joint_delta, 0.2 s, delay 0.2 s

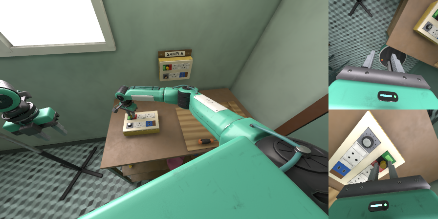R joints 69 10 -84 65 70 -83 -79, 675 -16 84, 0 -1 -100, 73 68 0, 27. L joints 88 59 -81 119 93 -97 60, 497 279 316, 0 1 -100, -1 -100 -1, 48. Torso joints 705. Base. Head -24 49. Camera 128 -30 713, 60 -27 -75, -41 -91 0

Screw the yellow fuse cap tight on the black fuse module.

R522501460501532523030500 B500500500 E501500
